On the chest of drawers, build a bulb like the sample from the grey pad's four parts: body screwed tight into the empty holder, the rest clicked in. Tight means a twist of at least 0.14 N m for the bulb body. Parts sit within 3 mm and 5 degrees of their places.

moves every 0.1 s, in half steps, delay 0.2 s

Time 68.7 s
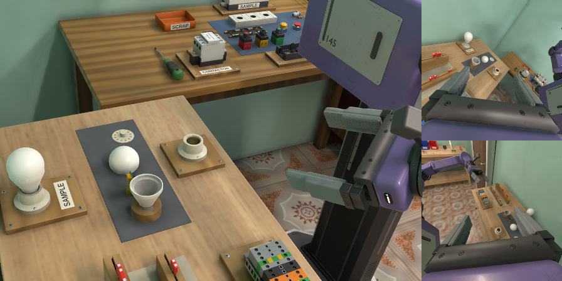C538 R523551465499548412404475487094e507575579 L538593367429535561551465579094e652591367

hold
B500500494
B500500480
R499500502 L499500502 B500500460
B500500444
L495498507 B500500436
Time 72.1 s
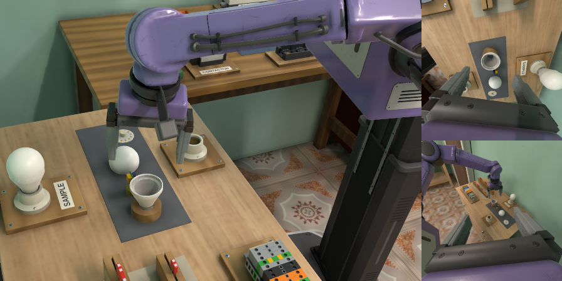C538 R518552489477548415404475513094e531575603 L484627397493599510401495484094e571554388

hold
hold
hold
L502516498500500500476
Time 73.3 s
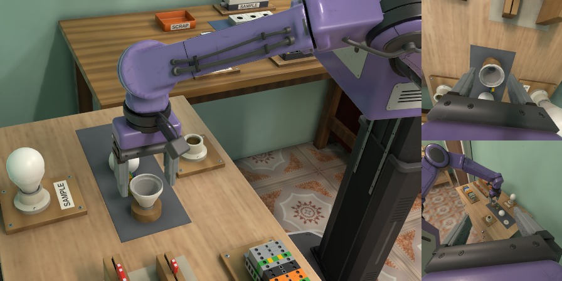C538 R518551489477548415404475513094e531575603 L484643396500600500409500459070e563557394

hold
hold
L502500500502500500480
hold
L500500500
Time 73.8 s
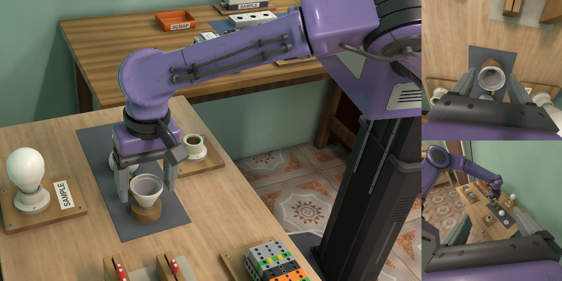C538 R518551489477548415404475513094e531575603 L484645396500600500409500459070e562558393

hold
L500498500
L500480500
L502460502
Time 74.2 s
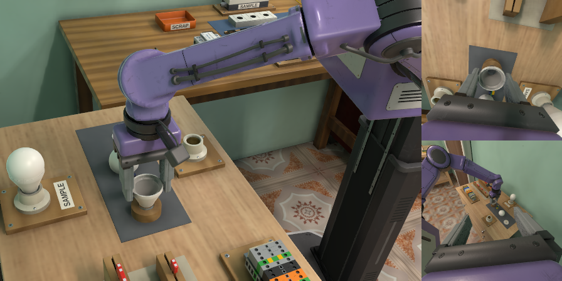C538 R518551489477548415404475512094e531575603 L484645396500600500409500459055e562559393

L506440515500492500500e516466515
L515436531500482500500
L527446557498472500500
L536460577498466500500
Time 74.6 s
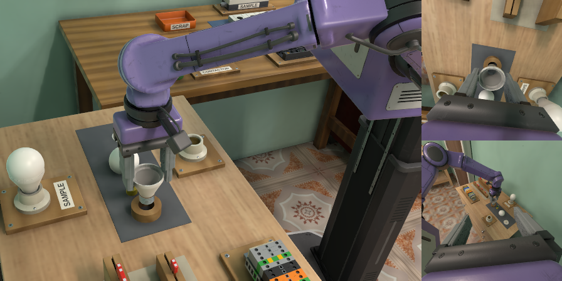C538 R518551488477548415404475512094e531575603 L485638397500600501410500457055e564556394

L544474590500464498500
L546482593502462498500
L545486595502462498500
L543490594500460500500
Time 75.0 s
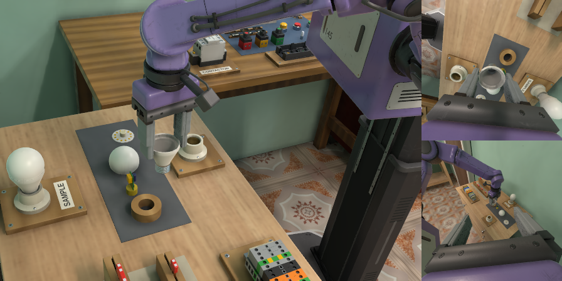C538 R518552489477548415404475512094e531575603 L491631411500600500420499440055e568548398

L542494590500462500500
L539498583500464500500
L534504566500470500500
L524508551502476500500e503484529
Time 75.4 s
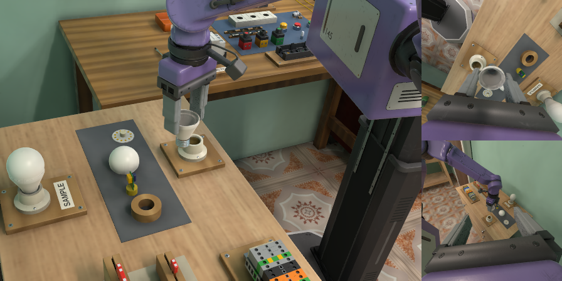C538 R518551489477548415404476512094e531575603 L499629427500600500437499423055e572541404

L514508529502484498500e501492518
hold
hold
hold
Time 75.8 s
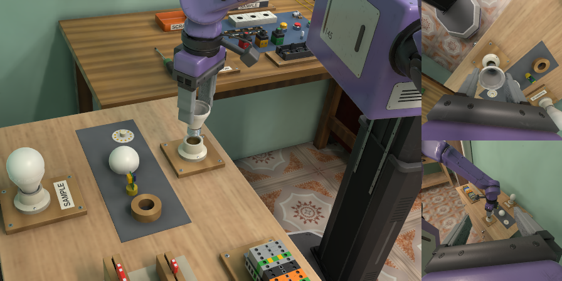C538 R518552489477548415404475512094e531574603 L503630435500600500448500414055e573538409

hold
L500510500
L500518502500498502500
L500526502
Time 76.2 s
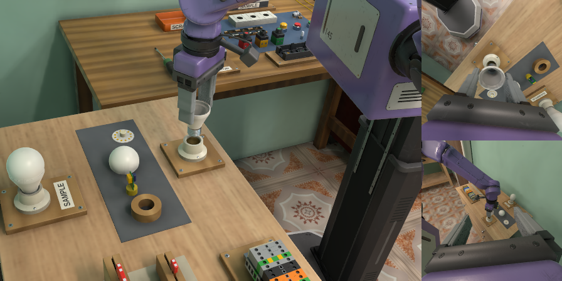C538 R518551489477548415404475513094e531575603 L503631435500600500449500414055e573538409

L500526500
L500526500
L500524500500506500500
L500516500500546500500
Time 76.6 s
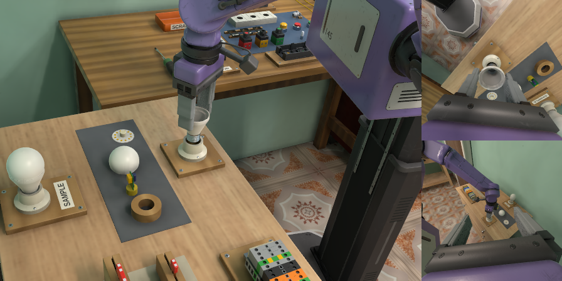C538 R518552489477548415404475513094e531575603 L503635435499600500449500414055e572539409

L500508498498590500500
L500504498500624500500
L498504498500634500500
L498504500500636500500e495522469
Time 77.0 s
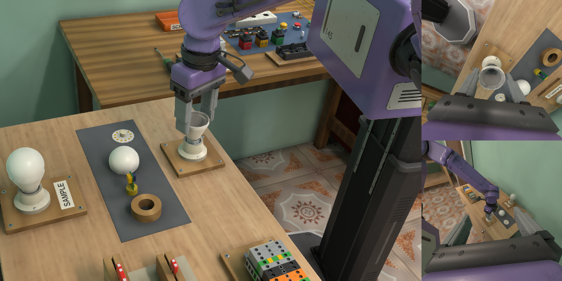C538 R518551489477548415404475513094e531575603 L503637436500600500424500434055e570541407

L498504500500636500500
L498504500500636500500
L498504500500636500500
L498504500500636500500e496518477
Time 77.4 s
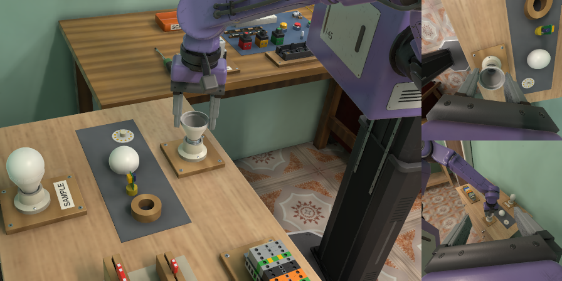C538 R518551489477548415404475513094e531575603 L503637435500600500401500511055e569545401

L498504500502636500500
L498504500500636500500
L498504500500636500500
L498504500500638500500
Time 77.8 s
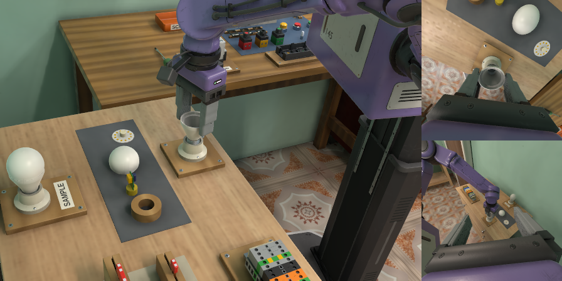C538 R518551489477548415404475512094e531574603 L503637436500600500440500580055e569548397

L498504500500638500500e498514488
L498504500500636500500
L500504500500636500500
L500504500500636500500
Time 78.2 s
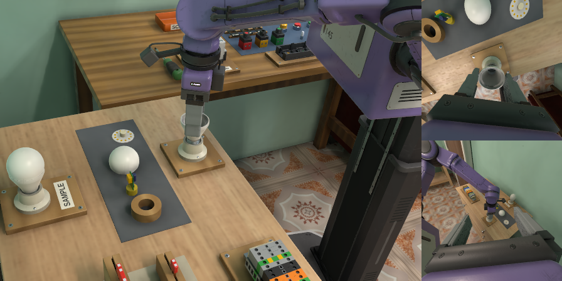C538 R518551489477548415404475513094e531574603 L503638436500600500519500598055e568552393

L500504500500638500500
L500502500500636500500
L500502500500636500500e497508493
L500502500500636500500
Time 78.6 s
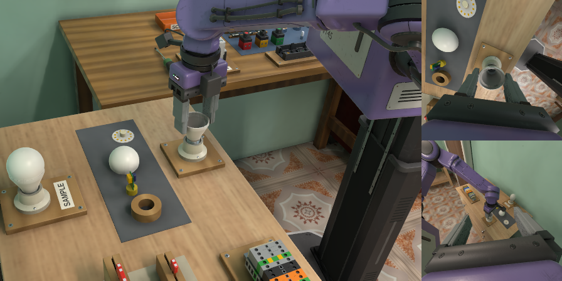C538 R518551489477548415404475513094e531575603 L503638436500600500585500553055e568554391

L500502500500638500500
L500502500500636500500
L500502500500636500500
L500502500500636500500
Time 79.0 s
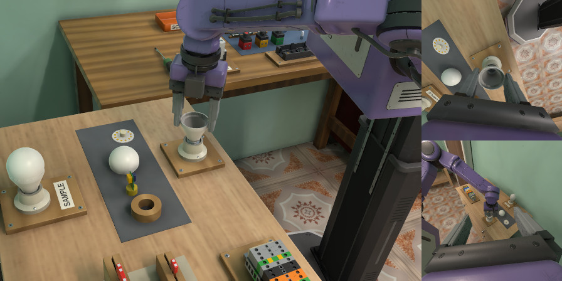C538 R518551489477548415404475512094e531574603 L503638436500600500596500473055e567555390

L500502498500628500500
L500502498500590500500
L500502500500546500500
hold
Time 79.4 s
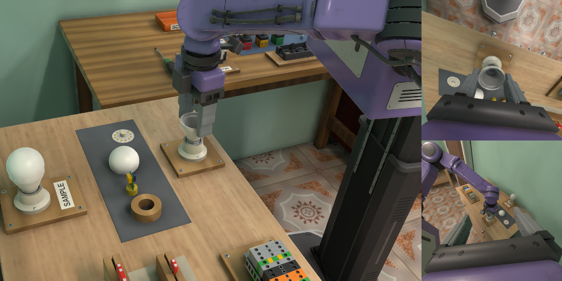C538 R518551489477548415404475512094e531574603 L503638436500600500548500412055e567557388

hold
hold
L500502500500498500510
hold
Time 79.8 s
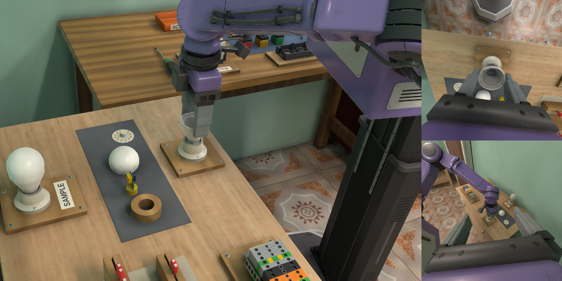C538 R518551489477548415404475512094e531574603 L503638436500600500537500407055e567558388

hold
L500500498500500500500
L500500498500494500500
L500500500500456500500e501492508
L500498500500414500500
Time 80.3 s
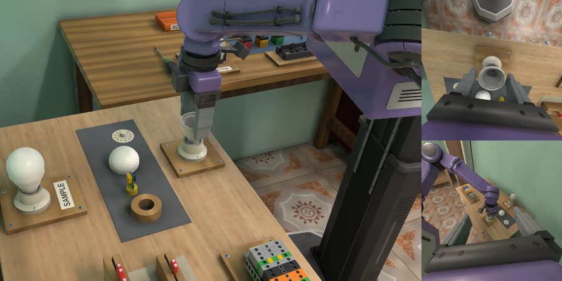C538 R518551489477548415404475513094e531574603 L503638436500600500537500407065e567558388

L500498502500384500500
L500498502500374500500
L500500502500372500500
L500500500500372500500
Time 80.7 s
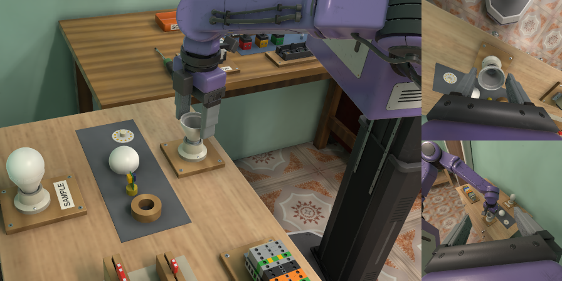C538 R518551489477548415404476513094e531575603 L503638435500600500571500430065e568556389

L500500500500372500500
L498498500500372500500e503488509
L498498500500372500500
L498498500500374500500
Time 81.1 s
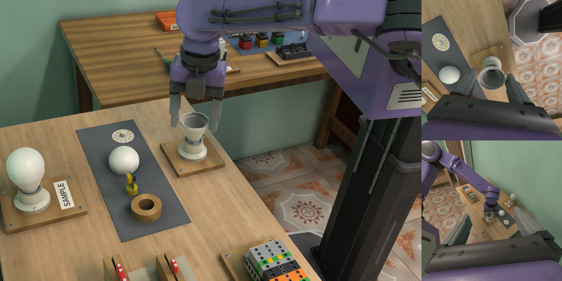C538 R518551489477548415404475512094e531575603 L503638436500600500600500500065e567556390

L500500500500374500500
L500500498500372500500e504486511
L500500498500372500500
L500498498500372502500
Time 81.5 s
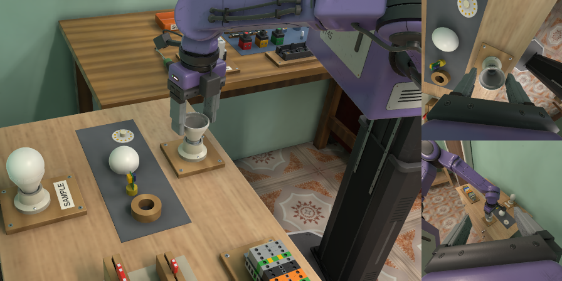C538 R518551489477548415404475512094e531575603 L502638436501600500571500570065e567554392

L500500500500372500500
L500498500500372500500
L500500500500372500500
L500498500500372500500e503482519
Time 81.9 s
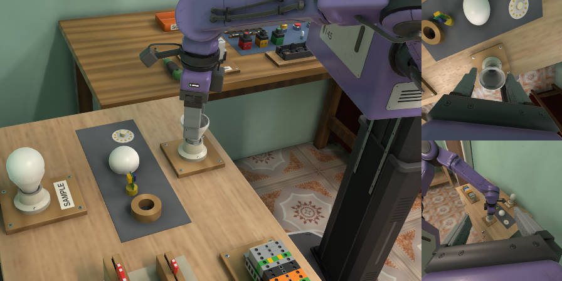C538 R518551489477548415404475513094e531575603 L503638435500600500501500600065e568551394

L502500500500372500500
L500498500500374500500
L502500500500374500500
L500500498500372500500
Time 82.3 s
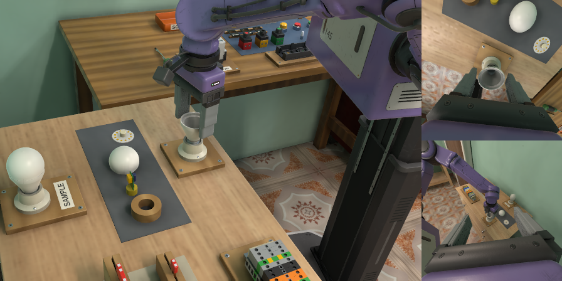C538 R518552489477548415404475512094e531575603 L502638435500600501430499572065e569549396

L502500500500372500500e503478529
L500500500500372498500
L500498500500372500500
L500498500500380500500
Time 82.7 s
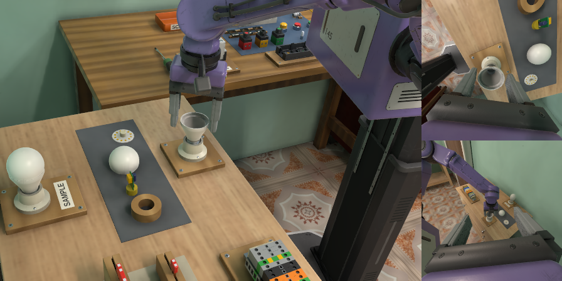C538 R518551489477548415404475512094e531575603 L503638435499600500400499502065e569546400

L502498500500416500500
L502500500500458500500
hold
L500500500500498500485
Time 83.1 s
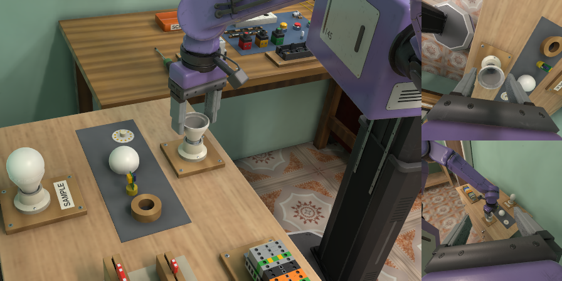C538 R518551489477548415404475513094e531575603 L503638435499600500423500436065e570542405

hold
hold
hold
L498500500500508500500
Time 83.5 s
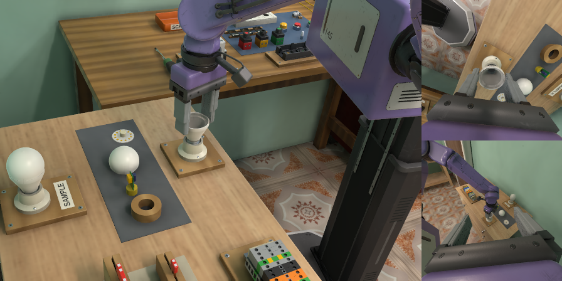C538 R518551489477548415404475512094e531575603 L503638436499600500427500432055e570542405

L498500500500546500500
L498500500500590500500
L498500500500622500500e496518473
L500500500500632500500
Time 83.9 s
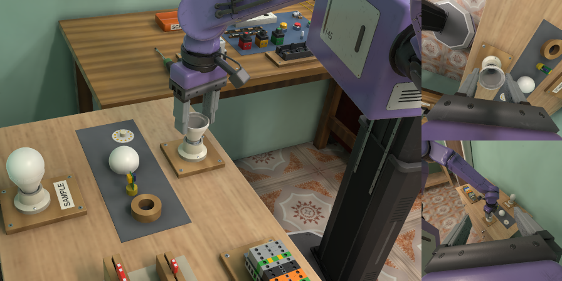C538 R518551489477548415404475512094e531575603 L503638435500600500418500443055e570543405

L500500500500634500500
L500500500500634500500
L500500500500634500500
L500500500502632500500e497516481
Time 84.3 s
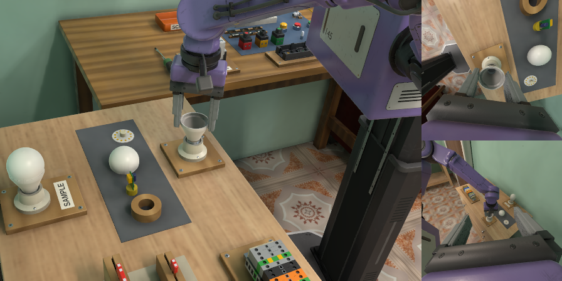C538 R518551489477548415404475513094e531575603 L503638435500600500402500519055e569546400

L500500500500632498500
L500500500500634500500
L500500500500634500500
L500500500500634500500
